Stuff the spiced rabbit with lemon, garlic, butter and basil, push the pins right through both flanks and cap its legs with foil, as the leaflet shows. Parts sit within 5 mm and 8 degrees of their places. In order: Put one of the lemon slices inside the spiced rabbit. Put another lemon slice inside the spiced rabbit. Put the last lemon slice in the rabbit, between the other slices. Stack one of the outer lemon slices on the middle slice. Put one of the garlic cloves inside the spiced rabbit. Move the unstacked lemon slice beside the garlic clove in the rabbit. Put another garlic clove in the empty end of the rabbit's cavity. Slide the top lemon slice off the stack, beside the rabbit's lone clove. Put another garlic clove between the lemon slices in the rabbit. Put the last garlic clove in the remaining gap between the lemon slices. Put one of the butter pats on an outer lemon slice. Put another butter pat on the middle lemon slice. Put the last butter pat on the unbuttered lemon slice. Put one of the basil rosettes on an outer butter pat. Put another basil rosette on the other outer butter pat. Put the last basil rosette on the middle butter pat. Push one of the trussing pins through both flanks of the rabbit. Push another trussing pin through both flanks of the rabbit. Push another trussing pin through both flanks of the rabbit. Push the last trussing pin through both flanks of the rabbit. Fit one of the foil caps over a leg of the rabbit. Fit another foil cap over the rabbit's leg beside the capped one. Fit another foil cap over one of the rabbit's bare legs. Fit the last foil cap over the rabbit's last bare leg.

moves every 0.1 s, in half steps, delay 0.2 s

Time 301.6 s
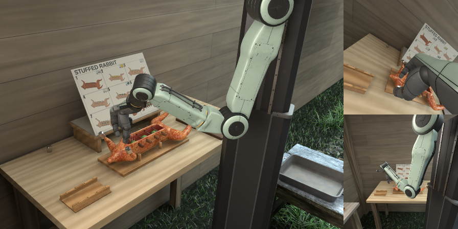C526 R463656521500600500436500577020t519529649i520583650m508553590r486549579e562634519

B500500545
B500500538
R500500502 B500500531
B500500522
B500500512
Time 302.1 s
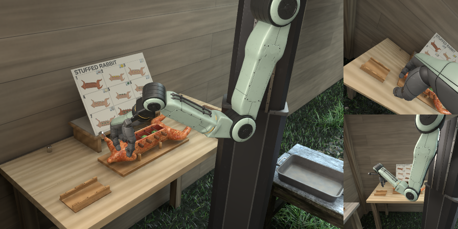C526 R468656501500600500424500565020t519529649i520583650m508553590r486549579e566634516

R500500502
B503500495
B506500488
B508500482
B511500476
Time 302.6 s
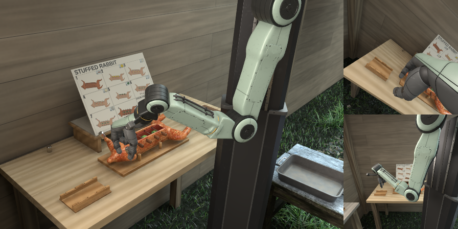C526 R468656500500600500424500565020t519529649i520583650m508553590r486549579e566634514

R500500500 B514499470
B516499464
R498500502500502500500 B519499460
B522499455
B524499450
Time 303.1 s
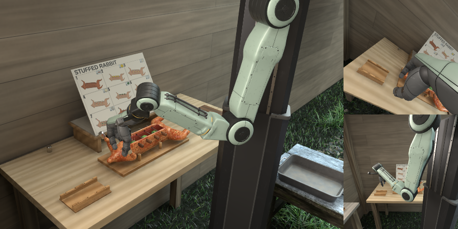C526 R462656507500600500433500574020t519529649i520583650m508553590r486549579e561634509

B525499446
B527498443
B529498439
B530498438
B530498436
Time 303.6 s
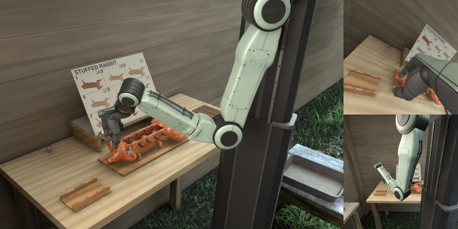C526 R453656520500600500450500587020t519529649i520583650m508553590r486549579e550634502

R500500500 B531498434
B532498433
B532498433
B532498433
B531498434
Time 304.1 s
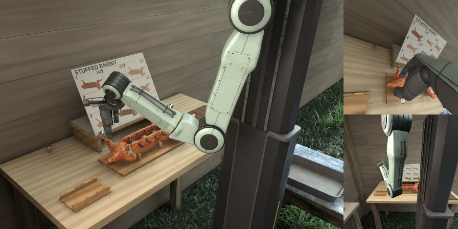C526 R447656538500600500474500597020t519529649i520583650m508553590r486549579e536634495

B530498435
B529498438
B528498441
B526498445
B525498449
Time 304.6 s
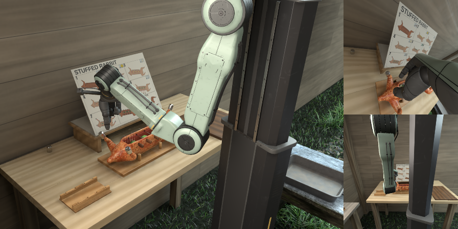C526 R445656557500600500499500600020t519529649i520583650m508553590r486549579e521634493

B523498453
B520499458
R500500500 B518499463
B515499467
B512499473
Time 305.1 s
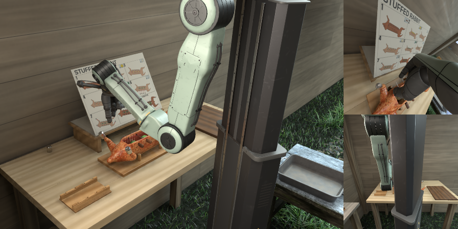C526 R447656569500600500516500599020t519529649i520583650m508553590r486549579e510634494

B510499478
R501498498 B507499484
R499498497 B504499491
hold
hold
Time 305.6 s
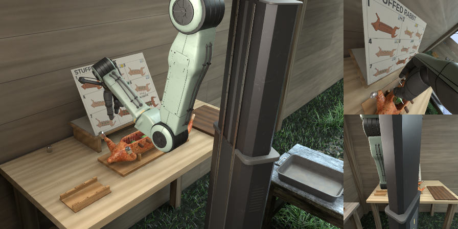C526 R448656574500600500523500597020t519529649i520583650m508553590r486549579e506634494

R478504486500492500500 B500500500
R451510473500482500500
R428516460500472500500
R413522454500466500500
R405528459500462500500
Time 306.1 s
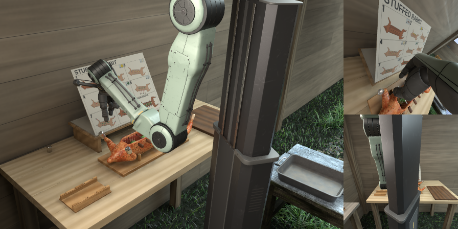C526 R438658569500600500511500599020t519529649i520583650m508553590r486549579e505634493

R402532467499462502500
R400538482501462503500
R400542499501462503500
R401548512499462502500
R405550524501464503500
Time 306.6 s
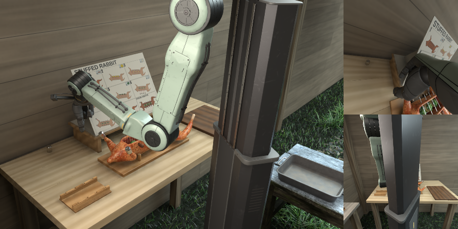C526 R411668562501600500475500597020t519529649i520583650m508553590r486549579e496632495

R410552534501464503500
R414552539499464504500
R423550540499466504500
R430546540502468504500
R443538536502474504500
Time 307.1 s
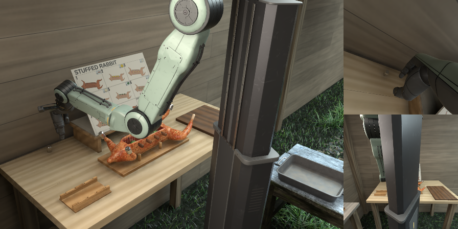C526 R386682570501600500444501583020t519529649i520583650m508553590r486549579e481625505

R455528528501480503500
R473516518501488503500
R490506508
hold
R502498501501500503500
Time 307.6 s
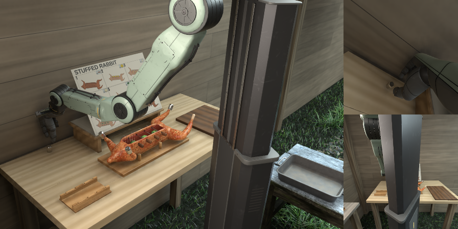C526 R376689577501600500431500573020t519529649i520583650m508553590r486549579e472619513

hold
hold
R497516498
R491538492
R491550492
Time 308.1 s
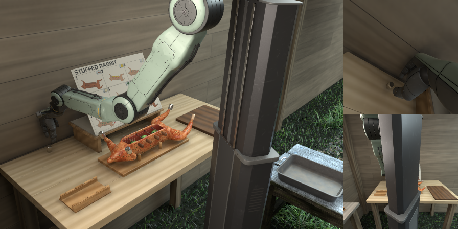C526 R376690577500600500431500573020t519529649i520583650m508553590r486549579e472619513

R493550496
R497542498
R500528500
R503514499
hold
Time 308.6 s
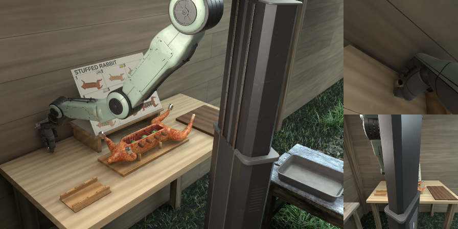C526 R374702575500600500431500572020t519529649i520583650m508553590r486549579e468615515

R500500500
hold
Rt500502500i500498500
Rt500506500i500494500
Rt500507500i500494500
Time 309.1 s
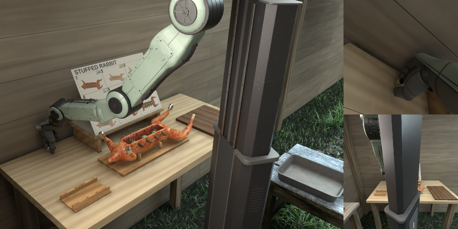C526 R374703575500600500431499573020t519529649i520583650m508553590r486549579e467615515

Rt500506500i500493500
Rt500505500i501493500
Rt500505500i501493500
Rt500502499i501497499
Rt500504498i500495498m500500497r500500498
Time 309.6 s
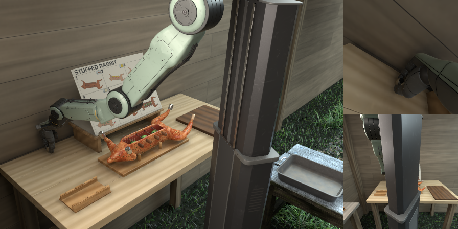C526 R374703575499600500431499573009t520536649i521575651m508553590r486549579e467615515

Rm500499496r500500496
Rt500507499i500494499
Rt501506499i501495499m500500496r500500497
hold
Rr500501498
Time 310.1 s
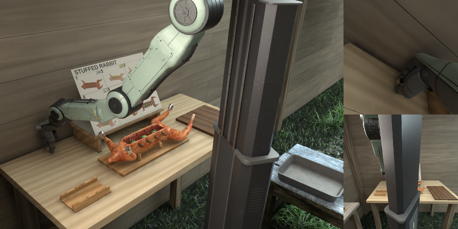C526 R374703575500600500431499573007t519537649i521574651m508552585r486549575e467615515

hold
R500494500
R499484497
R502468497500504500500
R508452496499508497500
R519442489499512497500
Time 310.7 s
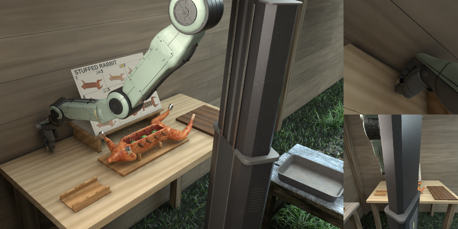C526 R374700575499600500431499573008t520537649i521574651m508553583r486550574e469617513

R531436482499516497500
R543438475498518496500
R554440473497520498500
R565444471498522499500
R576446471499524497500
